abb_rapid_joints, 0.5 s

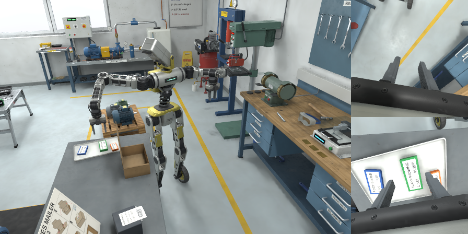R joints 76 131 -98 101 96 -70 -18, 92 -620 118, 0 0 -100, 25 97 0, 68. L joints 77 65 -63 129 95 -105 63, 330 245 226, 0 0 -100, 0 100 0, 40. Torso joints 488. Base. Camera 1679 -1029 1007, -74 50 -46, 57 82 -3
T_ROB_R: MoveAbsJ [75.7,131.3,-98.2,100.9,96.0,-69.8,-17.5], vmax, fine, tool0;
T_ROB_R: g_MoveTo 67.9;
T_ROB_L: MoveAbsJ [76.9,65.3,-63.0,129.5,95.4,-105.0,63.4], vmax, fine, tool0;
T_ROB_L: g_MoveTo 40.4;
Set_torso [487.9];
Set_base [0.0,0.0,0.0];

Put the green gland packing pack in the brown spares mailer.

T_ROB_R: MoveAbsJ [77.5,124.8,-104.9,97.0,94.4,-64.3,-15.1], vmax, fine, tool0;
T_ROB_L: MoveAbsJ [77.1,65.1,-63.0,129.4,95.5,-105.2,63.4], vmax, fine, tool0;
